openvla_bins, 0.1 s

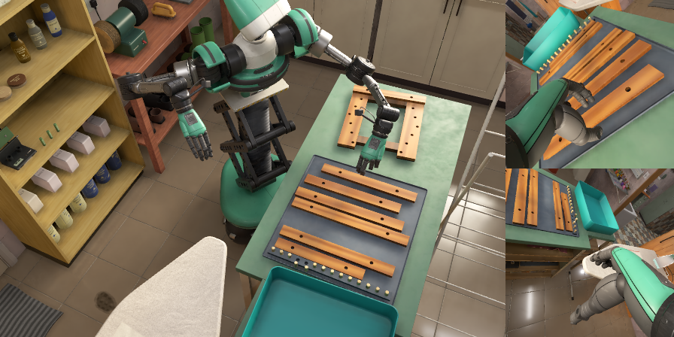R -178 -85 1609, 6 63 77, 50 65 -57, 96, tips 15 -12 123, 21 106 124, 4 106 125, -13 107 122, -28 104 102. L 426 -10 1760, 5 63 78, 53 -68 52, 46, tips 15 -16 124, 24 -77 125, 6 -77 125, -10 -41 65, -21 -39 60. Base. Camera 1449, -6 -63 -77

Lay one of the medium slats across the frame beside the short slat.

128 128 128 128 128 128 255 128 128 128 128 128 128 128 128 128 128 128 128 128 128 128 131 133 128 128 124 125 120 128 128 128 128 128 128 128 128 128 128 128 128 128 128 128 128 128 128
